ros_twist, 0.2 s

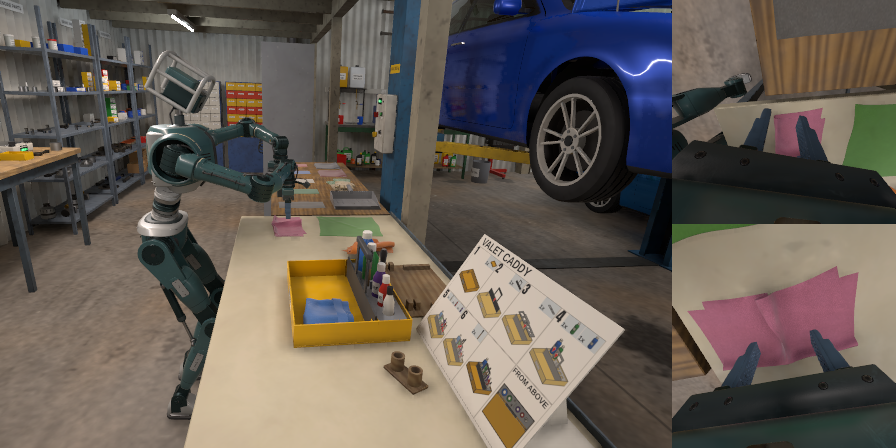R 453 -7 64, 0 -1 -100, 0 -100 1, 70. L 428 189 137, -1 0 -100, 94 -34 -1, 36. Base. Camera 361 -1726 588, 17 93 -31, 99 -16 4

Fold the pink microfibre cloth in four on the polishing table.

right_twist: {linear: {x: 0.000, y: 0.000, z: 0.005}, angular: {x: 0.00, y: 0.00, z: 0.00}}
right_gripper: {position: 0.070}
left_twist: {linear: {x: 0.003, y: -0.003, z: -0.004}, angular: {x: 0.00, y: 0.00, z: -0.03}}
left_gripper: {position: 0.036}
cmd_vel: {linear: {x: 0.000, y: 0.000}, angular: {z: 0.00}}
